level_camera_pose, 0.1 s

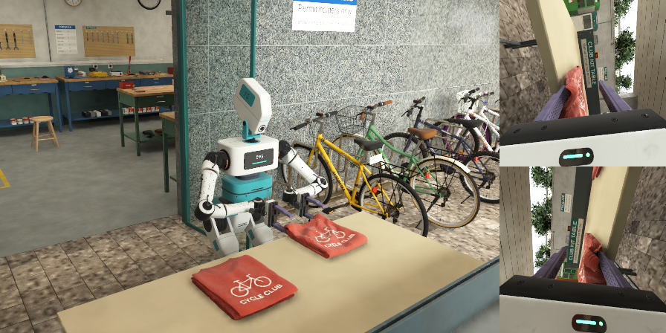R 210 886 1908, 59 4 -81, -2 100 3, 80. L 385 887 2037, 60 4 -80, 3 -100 -3, 80. Base. Camera 1741, 1 30 95, 100 -2 0
R552721727559504419498600503080 L596722759560504420503400497080 B500500500

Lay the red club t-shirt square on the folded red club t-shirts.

R554721725559505419497600504080 L598722757559506420504400496080
